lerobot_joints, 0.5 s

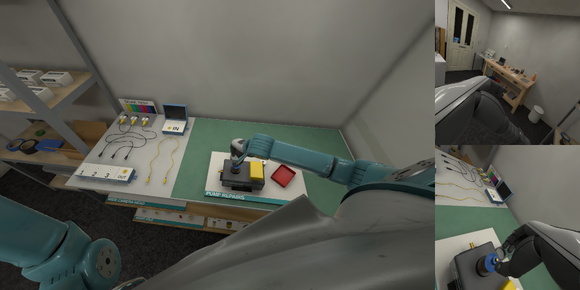R joints 9 48 -35 113 14 -64 54, 410 -286 991, 0 0 -100, 99 -10 0, 32, tips 15 23 125, 21 69 126, 4 70 125. L joints 31 -9 4 137 114 99 -100, 408 409 1358, 79 38 -48, 43 -90 0, 96, tips 15 12 123, 21 -106 124, 4 -106 125. Torso joints 521. Base. Head -26 51. Camera 87 -33 1572, 57 -28 -78, -44 -90 0
{"right_j1.pos": 9.2, "right_j2.pos": 48.4, "right_j3.pos": -35.3, "right_j4.pos": 113.2, "right_j5.pos": 14.3, "right_j6.pos": -64.0, "right_j7.pos": 53.6, "right_grip.pos": 33, "right_thumb_x.pos": 15.0, "right_thumb_y.pos": 22.6, "right_thumb_z.pos": 124.6, "right_index_x.pos": 21.2, "right_index_y.pos": 69.2, "right_index_z.pos": 125.6, "right_middle_x.pos": 4.1, "right_middle_y.pos": 70.0, "right_middle_z.pos": 125.4, "left_j1.pos": 31.3, "left_j2.pos": -9.3, "left_j3.pos": 4.0, "left_j4.pos": 137.0, "left_j5.pos": 113.7, "left_j6.pos": 98.5, "left_j7.pos": -100.0, "left_grip.pos": 100, "left_thumb_x.pos": 15.1, "left_thumb_y.pos": 12.0, "left_thumb_z.pos": 123.1, "left_index_x.pos": 21.2, "left_index_y.pos": -105.6, "left_index_z.pos": 124.3, "left_middle_x.pos": 4.1, "left_middle_y.pos": -106.2, "left_middle_z.pos": 125.3, "t1.pos": 520.7, "forward.pos": 0.0, "left.pos": 0.0, "turn_left.pos": 0.0, "pan.pos": -26.1, "tilt.pos": 50.8}

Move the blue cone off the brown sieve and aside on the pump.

{"right_j1.pos": 8.7, "right_j2.pos": 47.6, "right_j3.pos": -35.6, "right_j4.pos": 112.8, "right_j5.pos": 13.1, "right_j6.pos": -64.1, "right_j7.pos": 54.3, "right_grip.pos": 30, "right_thumb_x.pos": 15.0, "right_thumb_y.pos": 24.6, "right_thumb_z.pos": 124.6, "right_index_x.pos": 21.2, "right_index_y.pos": 69.3, "right_index_z.pos": 125.4, "right_middle_x.pos": 4.1, "right_middle_y.pos": 69.0, "right_middle_z.pos": 125.4, "left_j1.pos": 31.3, "left_j2.pos": -9.3, "left_j3.pos": 4.0, "left_j4.pos": 137.0, "left_j5.pos": 113.7, "left_j6.pos": 98.5, "left_j7.pos": -100.0, "left_grip.pos": 100, "left_thumb_x.pos": 15.1, "left_thumb_y.pos": 11.9, "left_thumb_z.pos": 123.1, "left_index_x.pos": 21.2, "left_index_y.pos": -105.6, "left_index_z.pos": 124.3, "left_middle_x.pos": 4.1, "left_middle_y.pos": -106.1, "left_middle_z.pos": 125.3, "t1.pos": 520.7, "forward.pos": 0.0, "left.pos": 0.1, "turn_left.pos": 0.0, "pan.pos": -26.0, "tilt.pos": 50.8}
